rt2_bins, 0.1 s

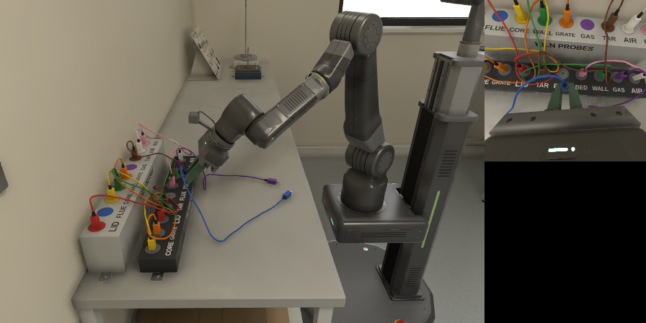R 625 239 99, 63 -2 -78, 11 -99 12, 13. Base. Camera 494 1053 567, -1 -89 -46, -100 1 0

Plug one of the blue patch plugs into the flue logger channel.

0 136 128 127 134 122 122 255 128 128 128
